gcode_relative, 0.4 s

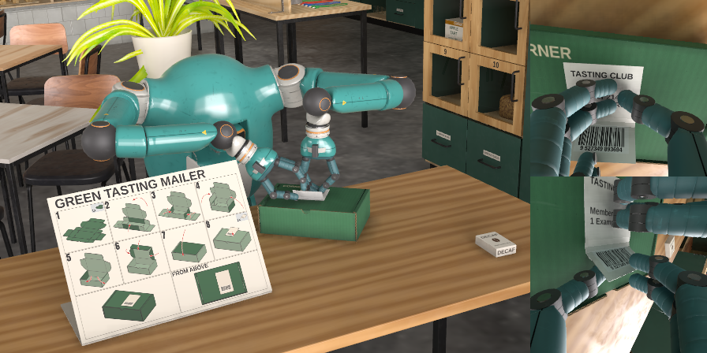R 456 128 890, 28 72 -63, 23 59 77, 21, tips 0 -20 146, 12 19 146, -12 18 146. L 423 196 869, -1 0 -100, 52 86 -1, 0, tips 0 8 141, 12 -10 143, -12 -9 143. Base. Camera 2252 -421 1608, -91 24 -34, 27 96 -5

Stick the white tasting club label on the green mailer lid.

T1 G91 G1 X-0.1 Y-0.5 Z0.2 A0.0 B0.0 C0.0 S19.1
T2 G91 G1 X0.0 Y0.0 Z0.0 A0.0 B0.0 C0.0 S15.0
T2 M100 (thumb) 0.0 6.8 3.2
T2 M100 (index) 0.0 -5.8 2.4
T2 M100 (middle) 0.0 -4.5 1.3
